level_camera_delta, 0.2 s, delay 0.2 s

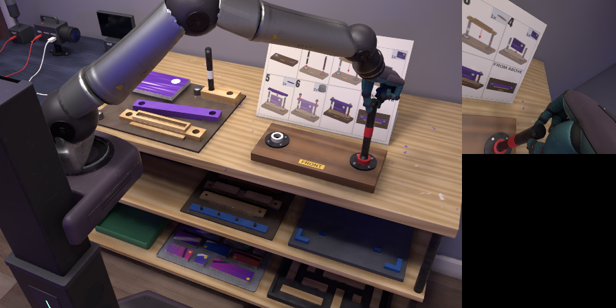R 324 631 949, 0 100 0, 81 0 58, 7, tips 16 32 124, 15 63 125, 6 45 69, -10 42 62, -21 40 56. Base. Camera 847, -3 63 78, 100 4 0

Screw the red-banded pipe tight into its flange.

R500499501500500500505t491498499i509503500m500500500l500500500 B500500500
